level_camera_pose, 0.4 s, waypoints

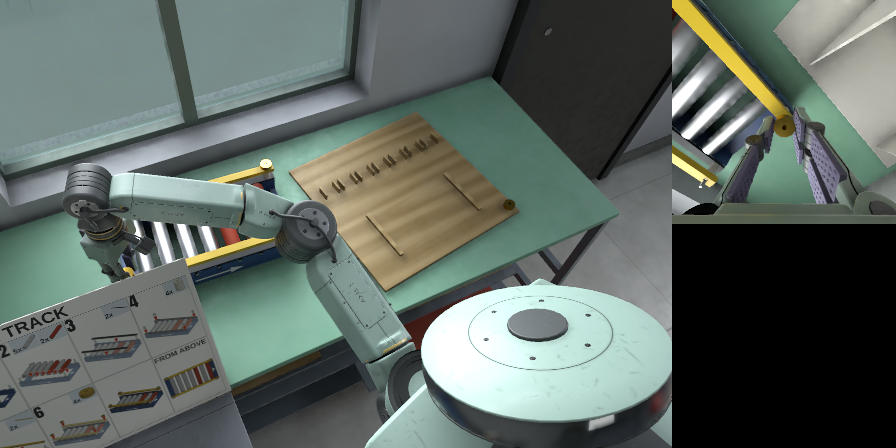R -357 969 563, 0 100 0, -30 0 -95, 24. Base. Camera 1083, 4 81 58, 100 -5 0
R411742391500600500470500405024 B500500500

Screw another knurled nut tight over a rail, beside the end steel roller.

R411744391500600499459499409014 B501500500
